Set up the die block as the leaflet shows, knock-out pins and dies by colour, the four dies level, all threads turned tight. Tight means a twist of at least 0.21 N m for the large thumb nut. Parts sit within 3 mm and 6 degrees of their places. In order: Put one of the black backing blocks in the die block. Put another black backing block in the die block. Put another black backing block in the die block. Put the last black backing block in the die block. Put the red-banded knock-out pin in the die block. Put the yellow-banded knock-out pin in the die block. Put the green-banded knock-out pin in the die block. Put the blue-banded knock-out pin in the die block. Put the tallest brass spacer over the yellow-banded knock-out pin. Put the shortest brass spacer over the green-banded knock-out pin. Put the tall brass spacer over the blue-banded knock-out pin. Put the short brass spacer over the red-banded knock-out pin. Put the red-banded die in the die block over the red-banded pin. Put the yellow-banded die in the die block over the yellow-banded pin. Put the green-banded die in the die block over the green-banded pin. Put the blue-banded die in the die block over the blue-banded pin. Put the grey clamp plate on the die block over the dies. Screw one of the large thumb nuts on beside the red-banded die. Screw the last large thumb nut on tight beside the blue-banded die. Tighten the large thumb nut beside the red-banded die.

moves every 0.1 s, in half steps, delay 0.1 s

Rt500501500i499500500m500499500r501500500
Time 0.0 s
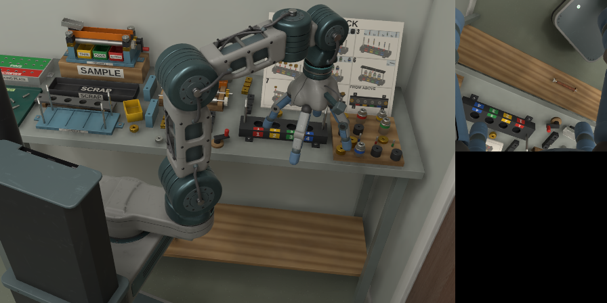C540 R551675473500600500408500539161t500407658i593500658m500593658r407500658e486622445

Rt500512500i488500500m500488500r512500500
R500500500500502500500
Rt500511500i489500500m500489500r511500500
Rt500510499i490500499m500490499r510500499
Rt500511500i489500500m500489500r511500500
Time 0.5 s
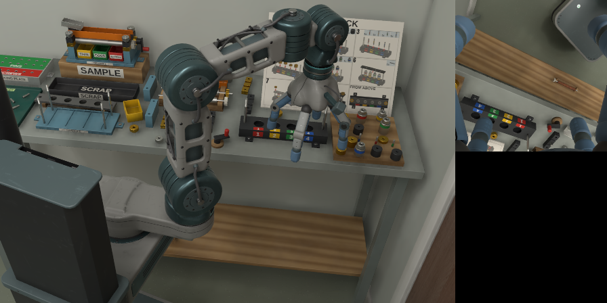C540 R551675473500600500408500540142t500420658i581500658m500581658r419500658e486622445

Rt500511500i489500500m500489500r511500500
Rt500512500i489500500m500489500r511500500
Rt500511500i489500500m500489500r511500500
Rt500511500i489500500m500489500r511500500
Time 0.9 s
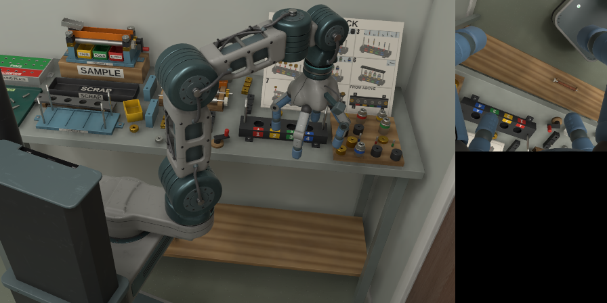C540 R551675473500600500408500540116t500434658i568500658m500568658r432500658e486622445

Rt500512500i489500500m500489500r511500500
Rt500512500i489500500m500489500r511500500 B500500496
Rt500512500i489500500m500489500r511500500 B500500486
Rt500512500i488500500m500488500r512500500 B500500471
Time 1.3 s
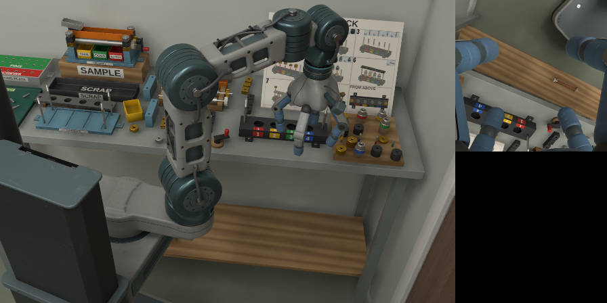C540 R552675473500600500408500540089t500448658i556500658m500556658r444500658e486622444

R500500498t500512500i488500500m500488500r512500500 B500500457
R500500498500502500500t500513500i487500500m500487500r513500500 B500500446
R500500498t500513500i487500500m500487500r513500500 B500500438
Rt500506500i487500500m500487500r513500500 B500500432
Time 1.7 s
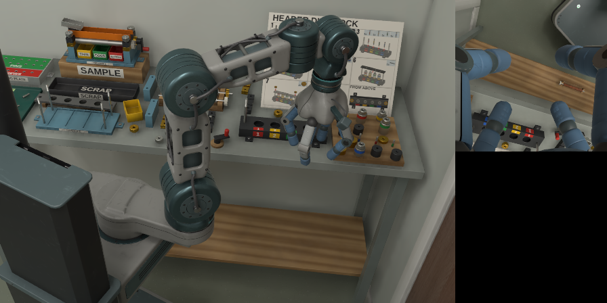C540 R555675456500600500415500553060t500463658i542500658m500542658r458500658e486622437

Rt500506500i492500500m500492500r508500500 B500500429
Ri494500499m500494499r506500499 B500500428
Rt500505499i494500498m500494498r506500498 B500500430
Rt500511496i483500494m500483494r517500494 B500500435
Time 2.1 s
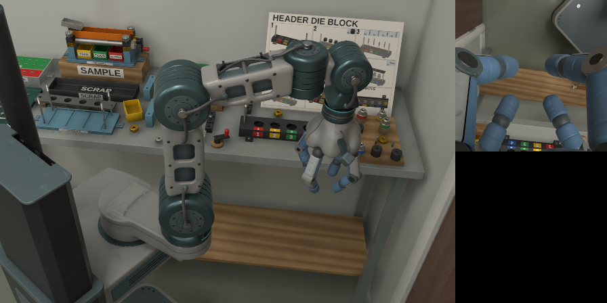C540 R556675431500600500429500571042t500471658i532500658m500532658r468500658e484622427

Rt500500499i498500500m500498500r502500500 B500500444
Rt500497501 B500500454
B500500466
B500500479
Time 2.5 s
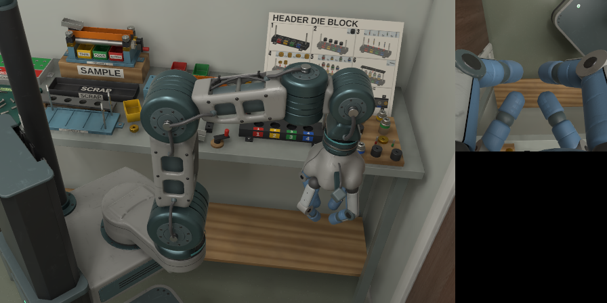C540 R552675412500600500442500581036t500472657i527500657m500527657r473500657e482622420

R500500502 B501500492
R502500504 B506500492
B515500480
R502500500 B525499464
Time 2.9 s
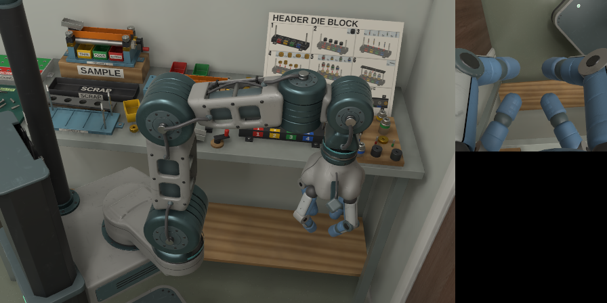C540 R553675409500600500445500584039t500471658i529500657m500529657r471500657e483622421

B534498451
R500500498 B542498443
B547497437
B550497431
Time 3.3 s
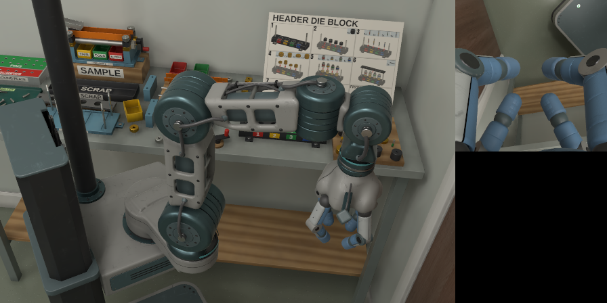C540 R560675400500600500459500591039t500471658i529500657m500529657r471500657e494622422

B551497429
B550497431
R500500500 B548497434
B543497442
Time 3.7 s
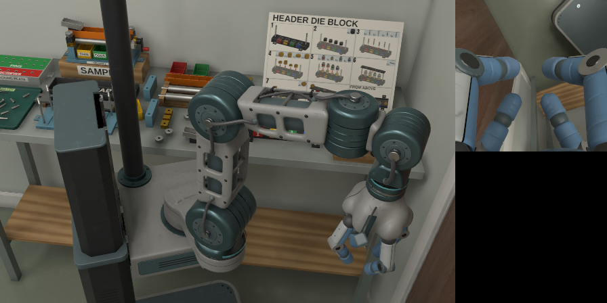C540 R568675386500600500480500598039t500471658i529500657m500529657r471500657e509622422

B536498452
B527499464
B518499477
R500500502 B508499489
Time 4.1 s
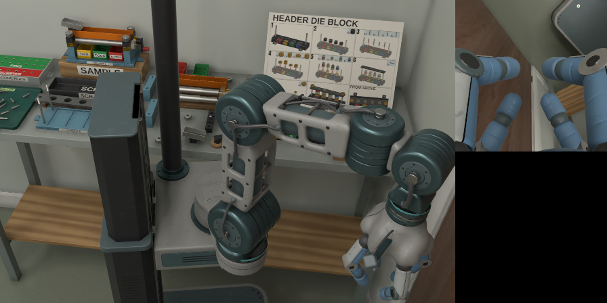C540 R572675376500600500494500600039t500471658i529500657m500529657r471500657e517622421

hold
hold
hold
hold
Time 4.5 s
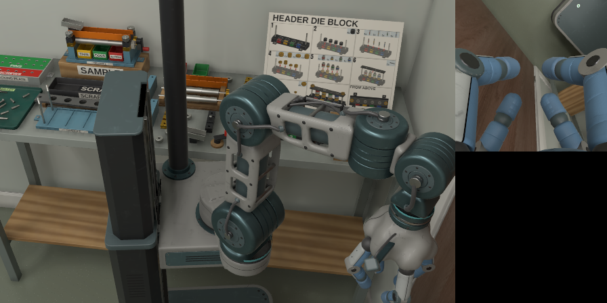C540 R572675375500600500495500600039t500471658i529500657m500529657r471500657e517622421

R508502529500494500500 B500500500
R518506559500490500500
R526510586500488500500
R529512598500486500500
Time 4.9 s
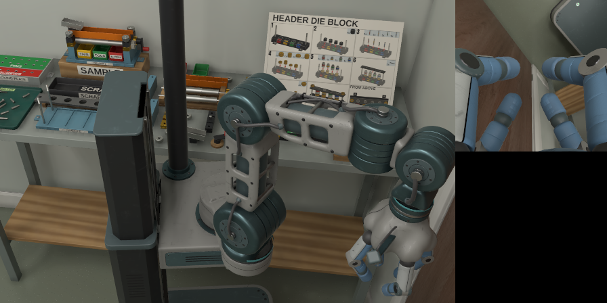C540 R575676384500600500490500600039t500471658i529500657m500529657r471500657e515622424

R531510603500486500500
R532510605500486500500
R532512605500486502500
R532512607500486502500
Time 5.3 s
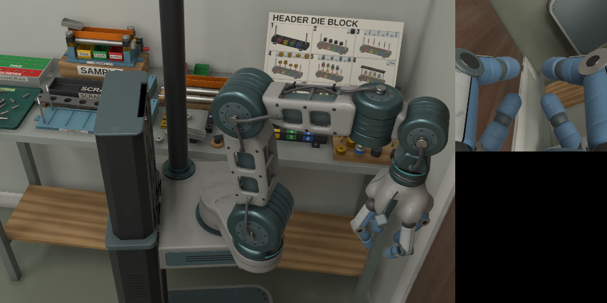C540 R581679406500600500480500598039t500471658i529500657m500529657r471500657e513624428

R532510607500488500500
R530510606500488500500
R530510605500486500500
R528510604500486500500
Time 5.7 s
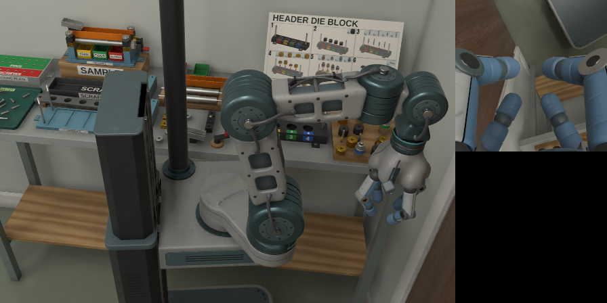C540 R587682429500600500470500596039t500471658i529500657m500529657r471500657e517625427

R526508606500486500500
R522508608500486500500
R520510608502488500500
R518510608502488500500
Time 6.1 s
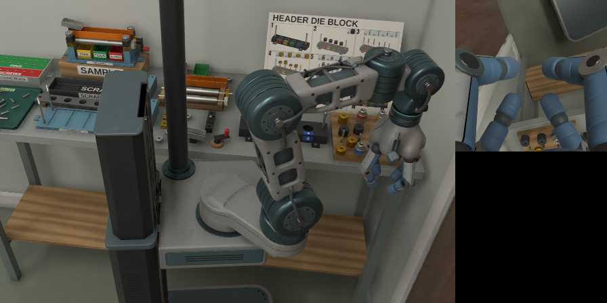C540 R593684453500600499460501592039t500471658i529500657m500529657r471500657e526624430

R516512607502486500500
R514514607500486500500
R510512607500488498500
R508512609502488498500
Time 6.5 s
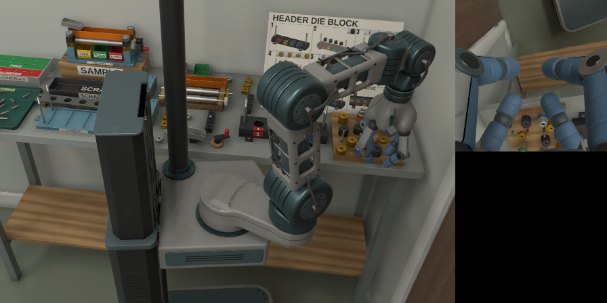C540 R595687476500600499452501588039t500471658i529500657m500529657r471500657e537623437

R504512609502486500500
R504512609502486500500
R500512608502486500500
R500512608502488500500
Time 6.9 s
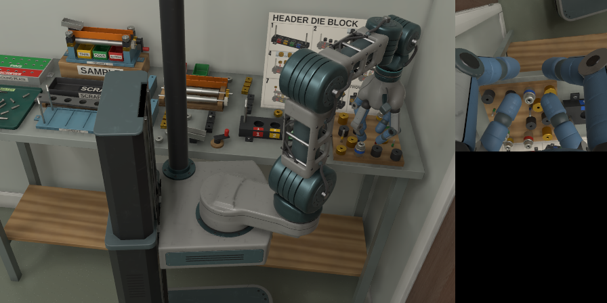C540 R596690500500600499443500582039t500471658i529500657m500529657r471500657e547622450

R500512608502488500500
R500512608502486500500
R500514608500486498500
R500518606500488498500
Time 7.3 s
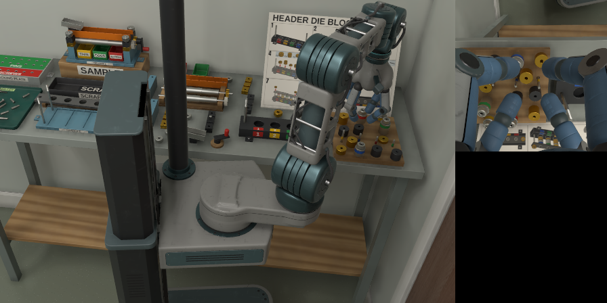C540 R595692524499600500435500576039t500471658i529500657m500529657r471500657e555623467

R500522606502488500500
R501530600502486500500
R501552574502486498500
R499574542502488498500
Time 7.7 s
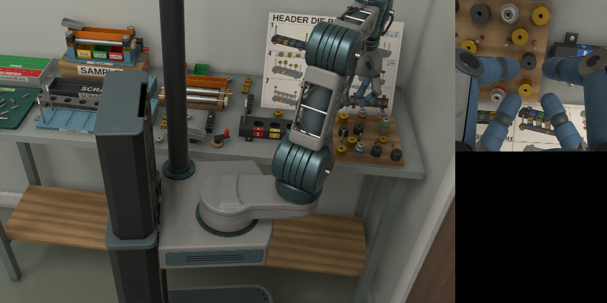C540 R595698546499600499428500569039t500471658i529500657m500529657r471500657e561626485

R499572514
R500556502502498500500
R500532498
hold
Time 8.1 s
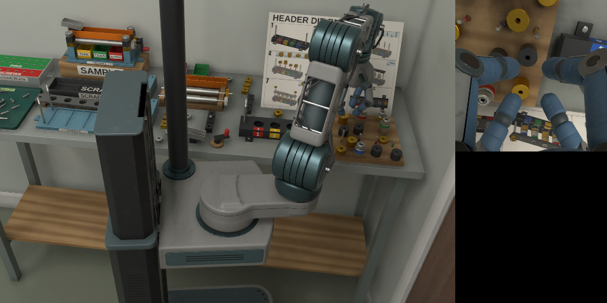C540 R595712550500600500425500566039t500471658i529500657m500529657r471500657e563628488

hold
hold
R504512498e506506498
R506528494e510510501
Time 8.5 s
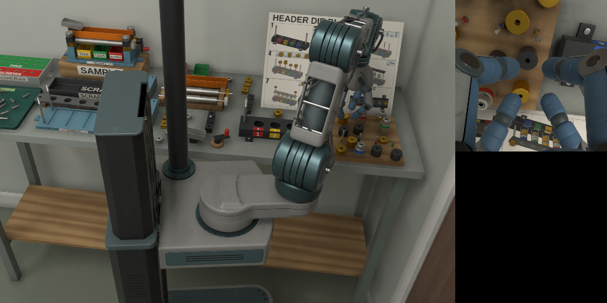C540 R595713549500600500425500566039t500471658i529500657m500529657r471500657e563628488

R506540494
R504544496
R502544498
R500542498t500505500i496500500m500496500r504500500
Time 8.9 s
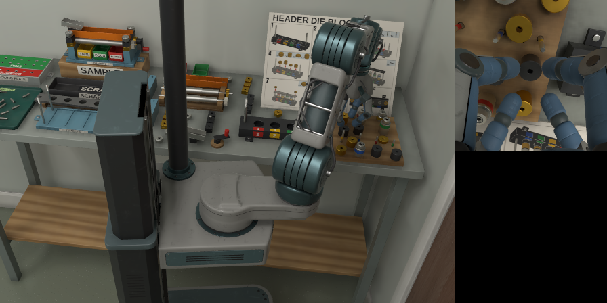C540 R596722549500600500425500566039t500471658i529500657m500529657r471500657e565630490

R500534500500500498500
R500524500t500506500i495500500m500495500r505500500
R500512500t500506500i495500500m500495500r505500500
Rt500506500i496500500m500496500r505500500
